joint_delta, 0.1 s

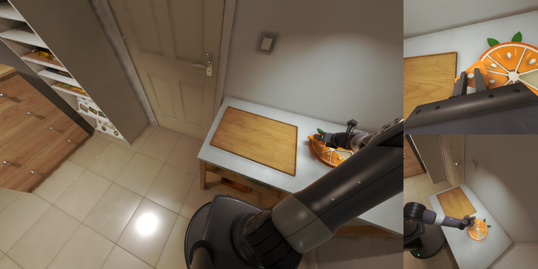R joints 33 53 74 -124 -33 -86, 646 -258 90, 65 12 -75, 18 -98 0, 19. Torso joints 484. Base. Camera 9 180 700, 54 22 -81, 38 -92 0

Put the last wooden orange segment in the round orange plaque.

R539521461480523556481 B500500500
